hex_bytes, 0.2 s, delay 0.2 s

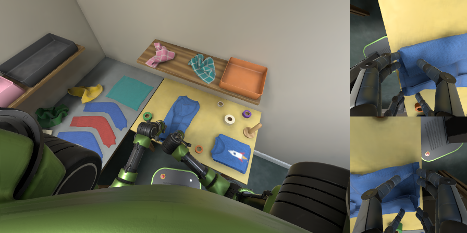R 14 831 233, 0 100 0, -45 0 -89, 33, tips 0 -26 146, 12 24 147, -12 25 147. L -94 832 295, 0 100 0, 60 0 80, 34, tips 0 26 146, 12 -25 147, -12 -25 147. Base. Camera 876, 0 89 46, 100 0 0

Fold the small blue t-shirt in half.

80E7FA86E80B81981CBD28008008008008008008008008007FF81386E8027FD7E3BB2800800800800800800800800800800800800
